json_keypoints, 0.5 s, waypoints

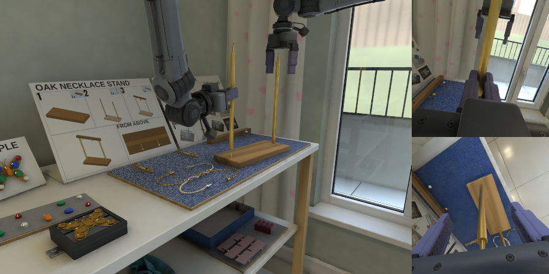R 167 -172 1095, 1 1 -100, -97 25 0, 94. L 180 74 1032, 8 -99 14, -100 -8 0, 12. Base. Camera -369 731 1108, 69 -69 -24, -71 -71 0
{"right": {"points": [166.8, -172.7, 1215.2, 222.5, -186.2, 1095.4, 112.2, -157.4, 1095.0]}, "left": {"points": [170.1, 192.3, 1014.8, 164.2, 72.6, 1032.0, 195.9, 75.2, 1031.9]}, "base": [0.0, 0.0, 0.000]}

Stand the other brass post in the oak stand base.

{"right": {"points": [166.4, -172.6, 1215.2, 222.1, -186.3, 1095.4, 112.0, -156.7, 1095.1]}, "left": {"points": [170.1, 192.6, 1005.8, 170.1, 73.3, 1022.5, 190.0, 75.0, 1022.5]}, "base": [0.1, 0.1, 0.000]}
